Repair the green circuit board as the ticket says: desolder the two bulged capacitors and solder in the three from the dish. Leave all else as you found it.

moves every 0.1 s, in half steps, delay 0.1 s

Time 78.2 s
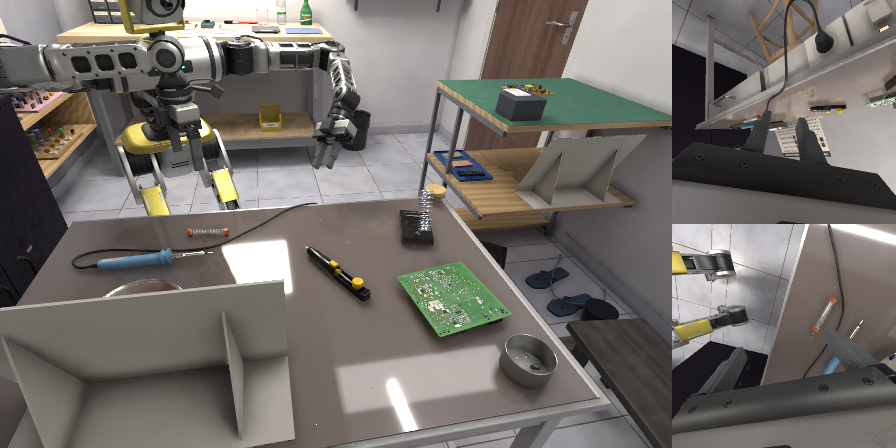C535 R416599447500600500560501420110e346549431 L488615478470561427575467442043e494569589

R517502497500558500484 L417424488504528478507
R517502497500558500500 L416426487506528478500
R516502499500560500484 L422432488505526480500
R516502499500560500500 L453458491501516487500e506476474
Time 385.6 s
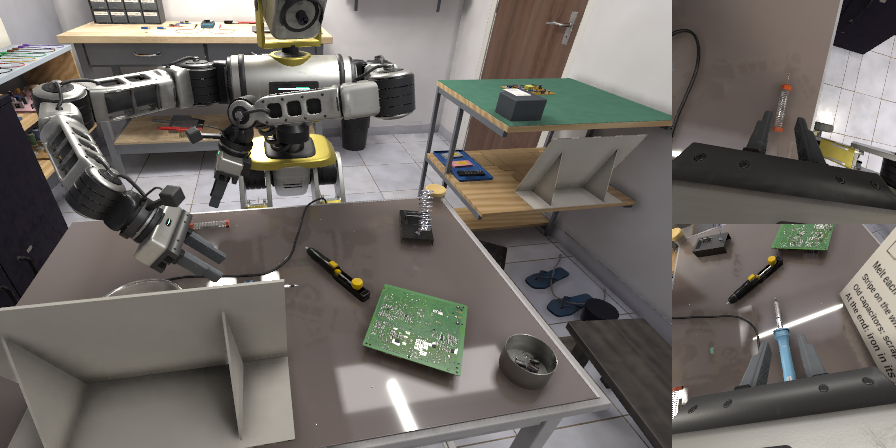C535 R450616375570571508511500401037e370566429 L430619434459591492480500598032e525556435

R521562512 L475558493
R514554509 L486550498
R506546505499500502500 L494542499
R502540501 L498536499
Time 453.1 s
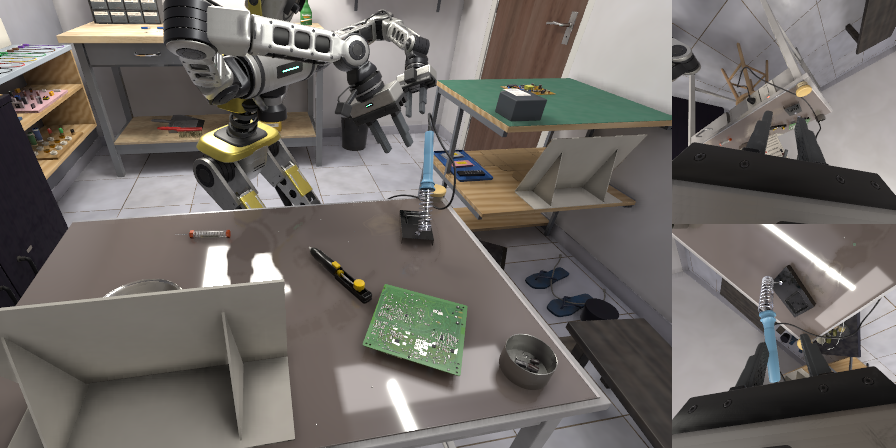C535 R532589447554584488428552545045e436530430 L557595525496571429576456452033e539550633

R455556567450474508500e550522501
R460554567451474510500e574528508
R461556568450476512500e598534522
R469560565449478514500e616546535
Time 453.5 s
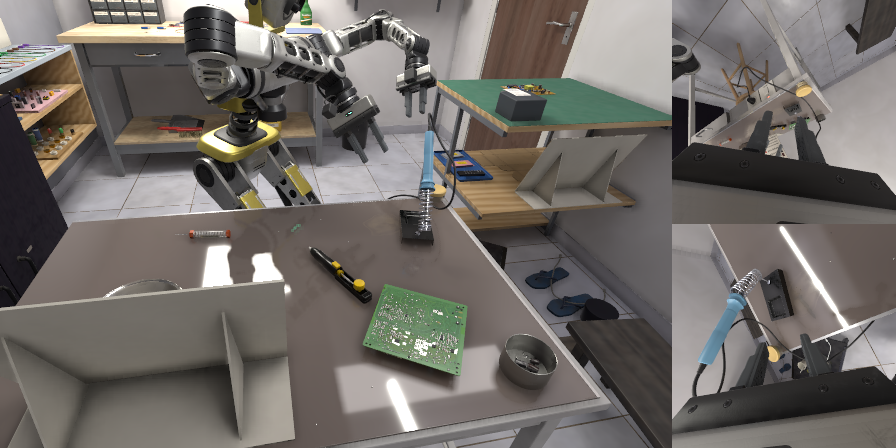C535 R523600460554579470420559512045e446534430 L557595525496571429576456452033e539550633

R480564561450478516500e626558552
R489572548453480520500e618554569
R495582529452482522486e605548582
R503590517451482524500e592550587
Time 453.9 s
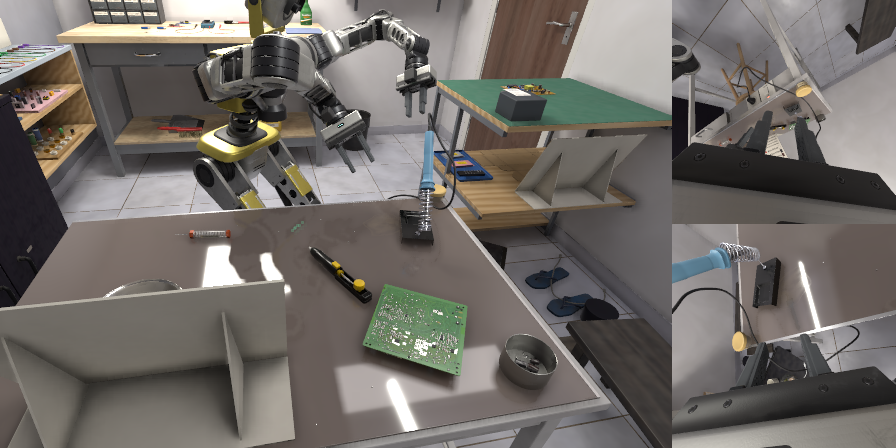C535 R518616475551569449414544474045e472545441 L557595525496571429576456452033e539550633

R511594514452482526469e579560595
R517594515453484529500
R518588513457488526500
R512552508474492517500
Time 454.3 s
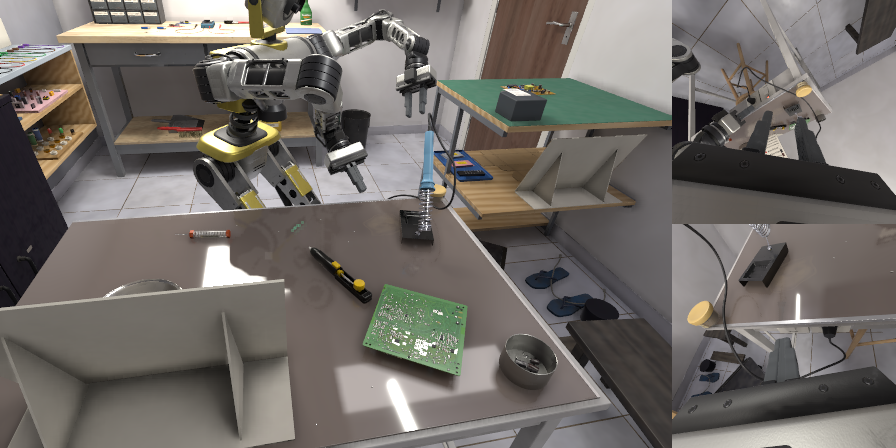C535 R520636479546557432413512451000e491558461 L557595525496571429576456452033e539550633

R505516504
hold
R500500500
hold
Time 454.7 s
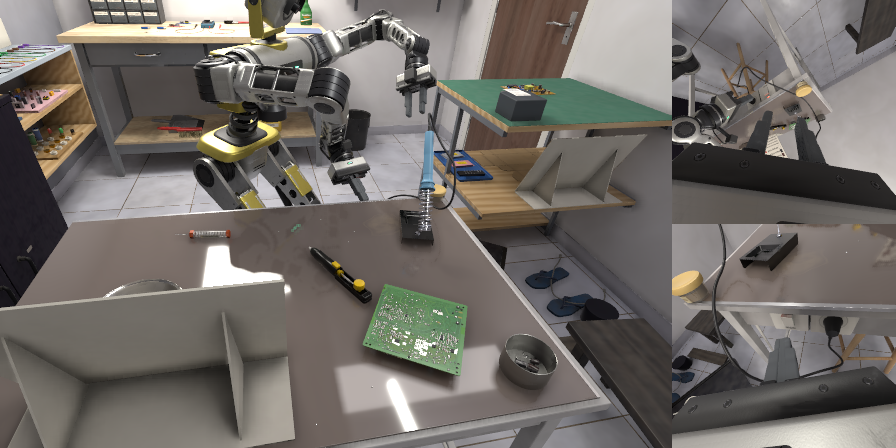C535 R521643480544552427415499448000e494565468 L557595525496571429576456452033e539550633

hold
hold
R499500497
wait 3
R520526485e496528485
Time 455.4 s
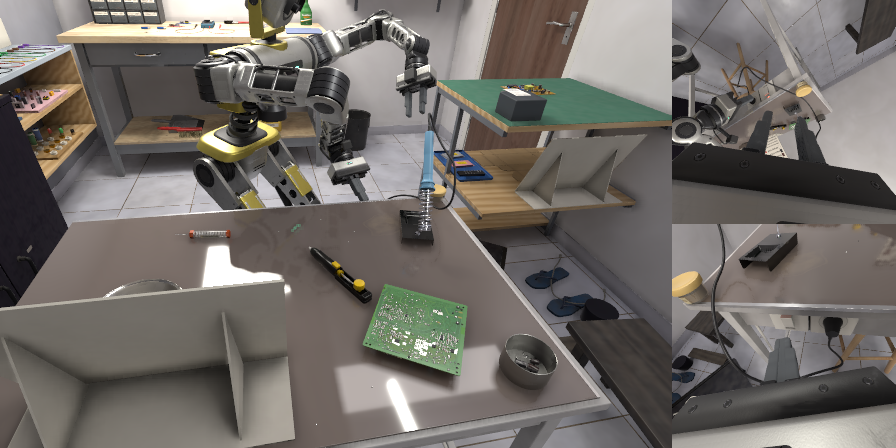C535 R521643479544552427415500448000e494564468 L557595525496571429576456452033e539550633

R537548469498500499500e491548481
R538550461e490542478
R533538462e486538474
R521524459e484522468
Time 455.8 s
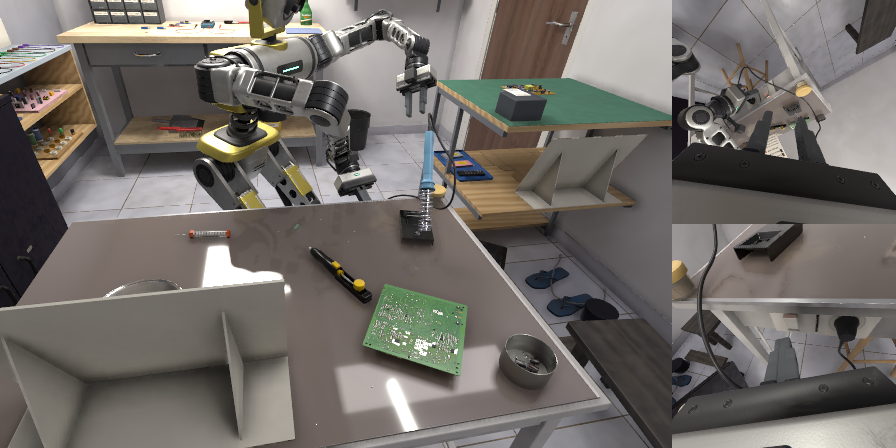C535 R527651474544551426415500448000e493572464 L557595525496571429576456452033e539550633

R512508459
R507502477
hold
R501500498
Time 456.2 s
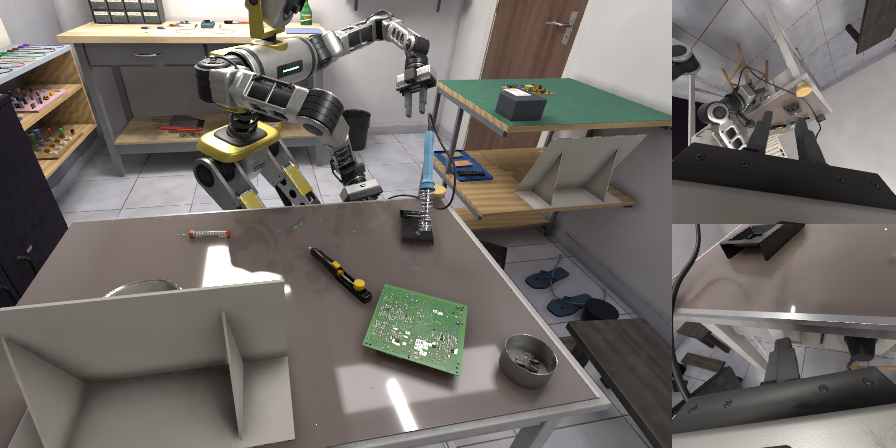C535 R531654466545551427415500448000e490574459 L557595525496571429576456452033e539550633

hold
hold
R500498496
R500498491501500498500
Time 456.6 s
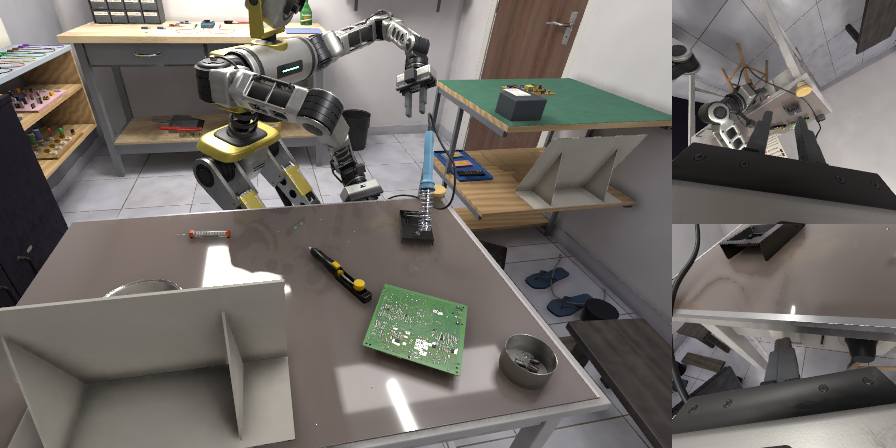C535 R531654466545551427415500448000e490574459 L557595525496571429576456452033e539550633

R501500489
R502500490e493506488
R502500490e489510481
R502500486e490510484
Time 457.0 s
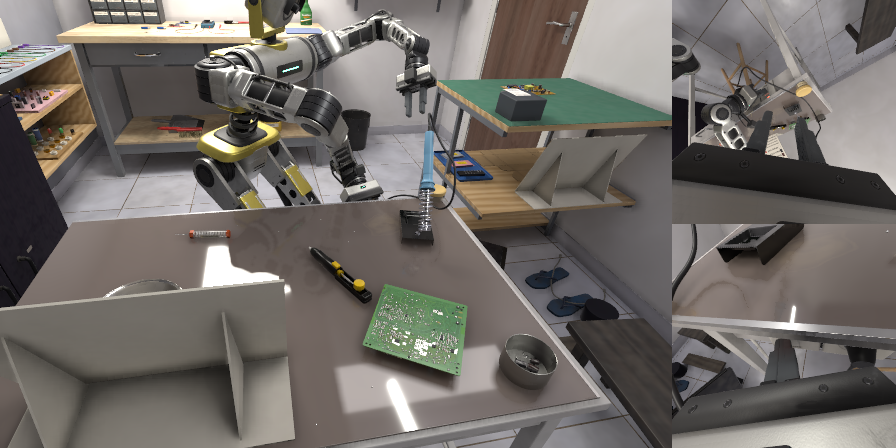C535 R531654464545551427415500448000e489574457 L557595525496571429576456452033e539550633

R502502486e490506484
R500500500e500500500
Re504500506
R500502500
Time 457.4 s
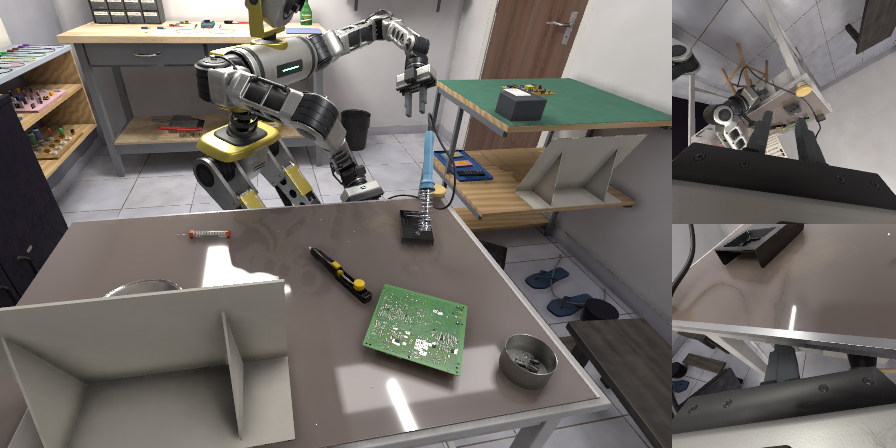C535 R531653463545551427415501448000e487575455 L557595525496571429576456452033e539550633

hold
hold
hold
R497502512
R495502524
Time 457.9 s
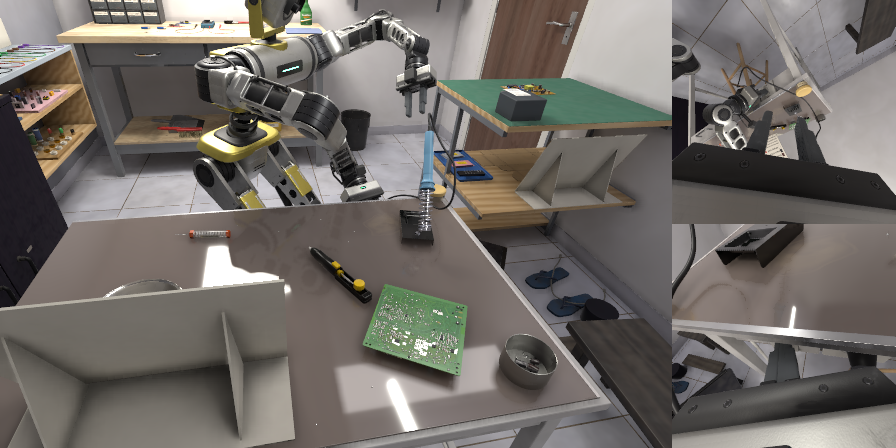C535 R531653463545551427415501448000e488575455 L557595525496571429576456452033e539550633

R495500531
R495500529
R497500516
hold
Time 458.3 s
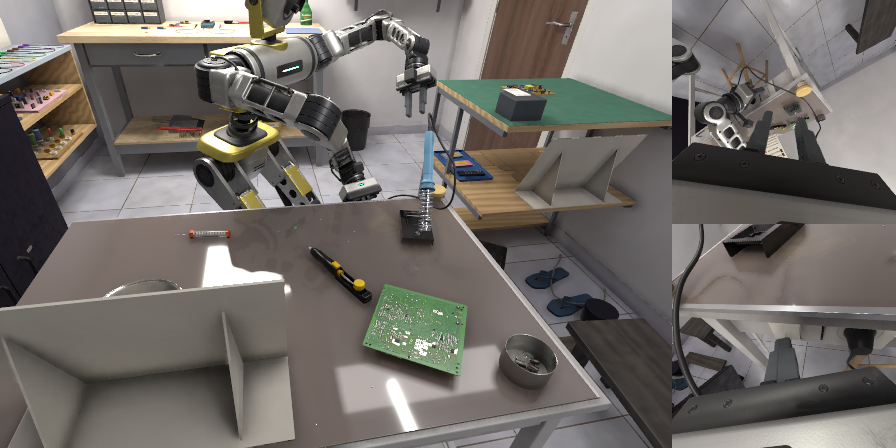C535 R530654469545551427415500448000e489577458 L557595525496571429576456452033e539550633

hold
hold
hold
R501500503
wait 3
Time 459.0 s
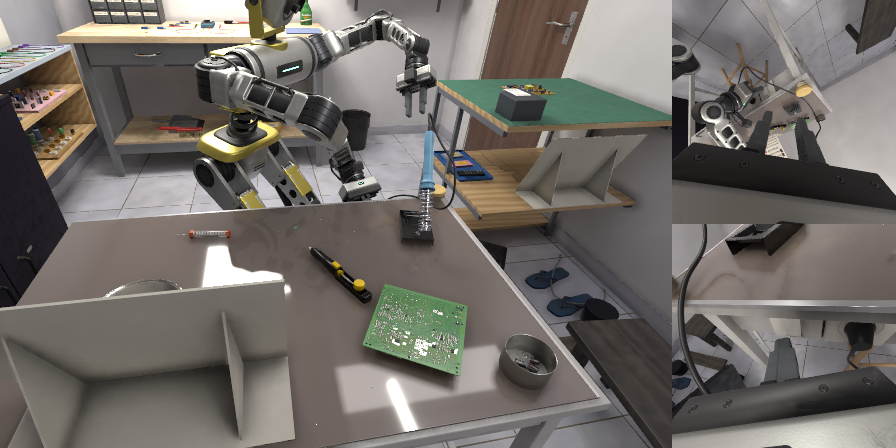C535 R530654470545551427415500448000e489577459 L557595525496571429576456452033e539550633

R486486525
R472472551
R468466560e515492529
R470468559500500500513
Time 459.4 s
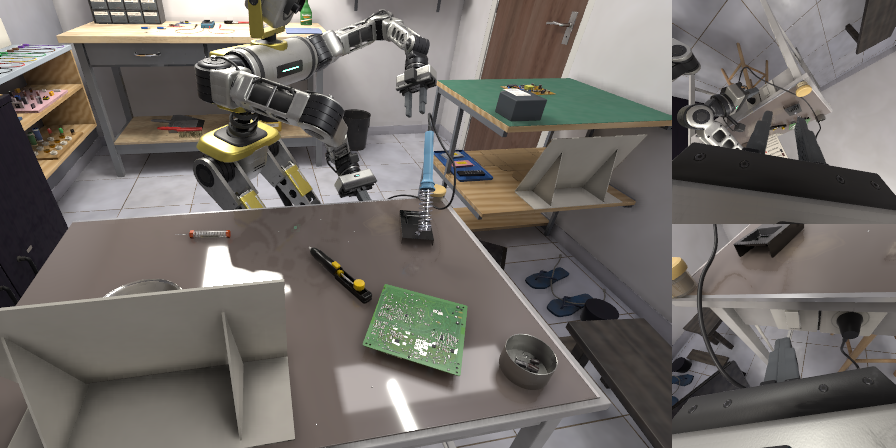C535 R527651475545551427415501448000e490577461 L557595525496571429576456452033e539550633

R468464560
R465462561500500500540
R461460564e517486548
R461460559e521464567
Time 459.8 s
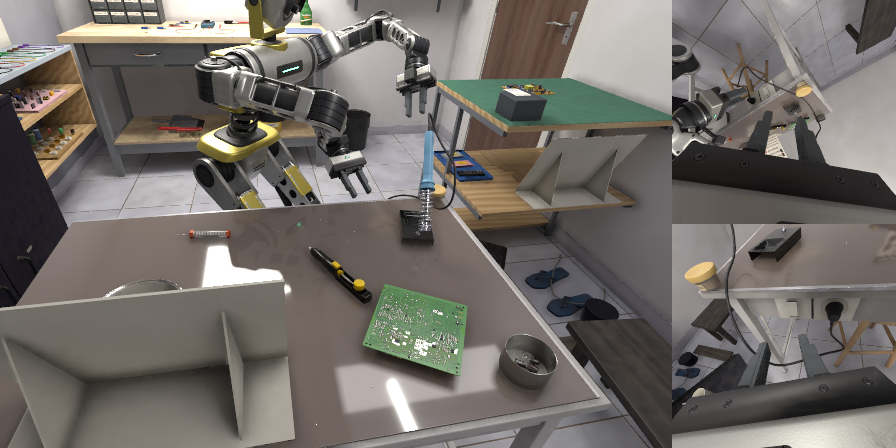C535 R519642491545552427415501447040e493576468 L557595525496571429576456452033e539550633

R477474535e515466549
R493492510
R500500500
hold
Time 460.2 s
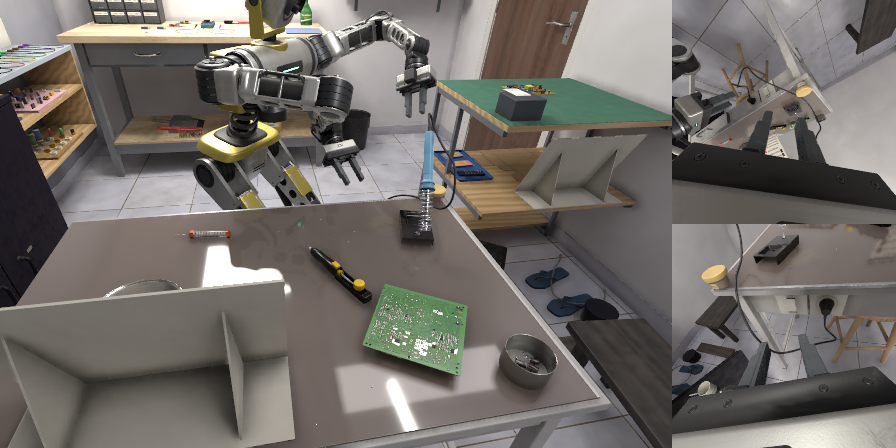C535 R515637497546551427415501447040e497570477 L557595525496571429576456452033e539551633

R500500500
hold
hold
hold
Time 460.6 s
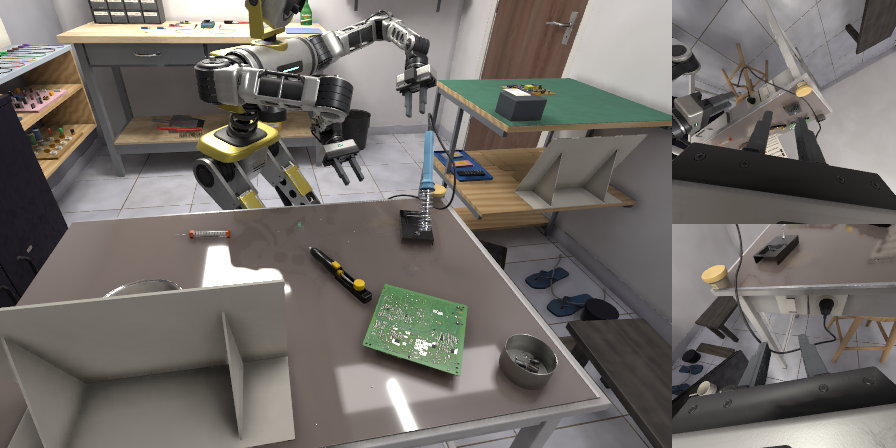C535 R515637497545551427415501447040e497570477 L557595525496571429576456452033e539551633

hold
hold
hold
hold
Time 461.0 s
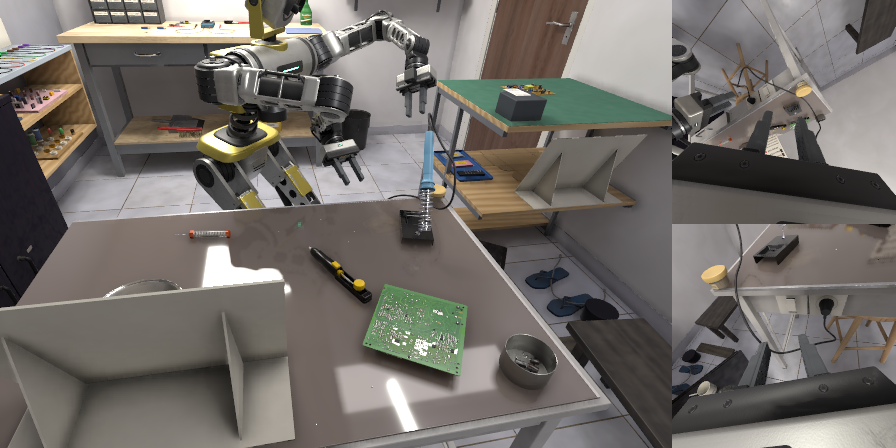C535 R515637497545551427415501447040e497570477 L557595525496571429576456452033e539551633

done
